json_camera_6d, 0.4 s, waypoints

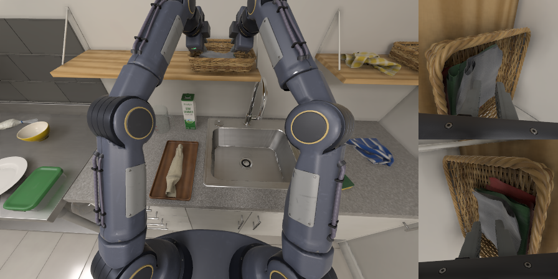R 94 -353 570, -18 -14 97, -3 99 14, 20. L -20 -358 575, 25 -13 96, 3 -99 -14, 20. Base. Head 3 48. Camera 695, 0 -67 -74
{"right": {"position": [0.094, -0.353, 0.570], "rotation": [0.984, 0.009, 0.178, -0.034, 0.989, 0.141], "gripper": 0.020}, "left": {"position": [-0.020, -0.358, 0.575], "rotation": [-0.969, -0.062, 0.241, 0.028, -0.989, -0.142], "gripper": 0.020}, "base": [0.000, 0.000, 0.000], "head": [0.052, 0.835]}

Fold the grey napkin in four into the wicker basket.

{"right": {"position": [0.092, -0.353, 0.543], "rotation": [0.984, 0.007, 0.176, -0.032, 0.990, 0.139], "gripper": 0.023}, "left": {"position": [-0.021, -0.357, 0.547], "rotation": [-0.969, -0.062, 0.240, 0.028, -0.989, -0.142], "gripper": 0.023}, "base": [0.000, 0.000, 0.000], "head": [0.051, 0.834]}
